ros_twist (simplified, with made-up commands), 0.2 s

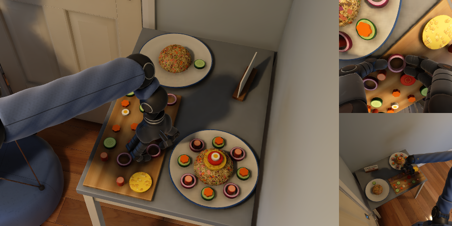R 445 -675 23, -1 0 -100, -99 10 1, 39, tips 0 -30 158, 15 31 160, -15 32 160. Base. Camera 54 -1270 1181, 36 48 -80, 81 -58 2

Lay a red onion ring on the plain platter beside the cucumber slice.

twist: {linear: {x: 0.090, y: 0.068, z: 0.100}, angular: {x: 0.00, y: 0.00, z: -0.32}}
gripper: {position: 0.024}
thumb: {thumb_x: 0.000, thumb_y: 0.000, thumb_z: 0.000}
index: {index_x: 0.000, index_y: 0.000, index_z: 0.000}
middle: {middle_x: 0.000, middle_y: 0.000, middle_z: 0.000}
cmd_vel: {linear: {x: 0.000, y: 0.000}, angular: {z: 0.00}}
